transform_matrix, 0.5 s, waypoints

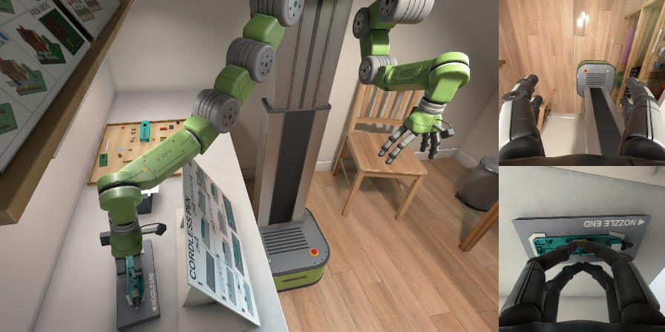R 450 -646 63, 7 -11 -99, 99 13 6, 8, tips 19 -13 146, 18 10 147, -18 6 146, -18 -5 146. L 348 172 252, 0 0 -100, 0 -100 0, 126, tips 18 74 147, 18 -74 147, -18 -74 147, -18 74 147. Base. Camera 895 -472 734, -75 21 -63, 23 97 5
right matrix: -0.122 0.990 0.073 0.450 0.985 0.130 -0.112 -0.646 -0.120 0.058 -0.991 0.063; gripper: 0.008; thumb: 0.019 -0.013 0.146; index: 0.018 0.010 0.147; middle: -0.018 0.006 0.146; ring: -0.018 -0.005 0.146
left matrix: 1.000 0.000 -0.002 0.348 0.000 -1.000 0.001 0.172 -0.002 -0.001 -1.000 0.252; gripper: 0.126; thumb: 0.018 0.074 0.147; index: 0.018 -0.074 0.147; middle: -0.018 -0.074 0.147; ring: -0.018 0.074 0.147
base: 0.000 0.000 0.000

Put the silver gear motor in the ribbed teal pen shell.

right matrix: -0.119 0.991 0.065 0.446 0.984 0.127 -0.126 -0.648 -0.133 0.049 -0.990 0.060; gripper: 0.000; thumb: 0.019 -0.003 0.142; index: 0.018 -0.006 0.139; middle: -0.018 -0.008 0.139; ring: -0.018 0.010 0.139
